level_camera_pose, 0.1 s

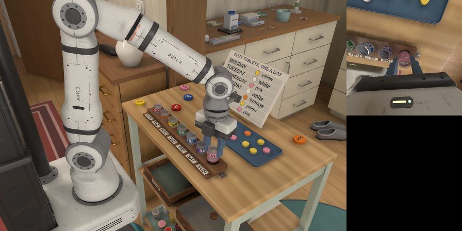R 109 560 672, 0 100 0, 74 0 -67, 34. Base. Camera 627, -1 54 84, 100 2 0
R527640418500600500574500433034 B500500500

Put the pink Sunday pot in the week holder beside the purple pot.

R527640418500600500574500433028
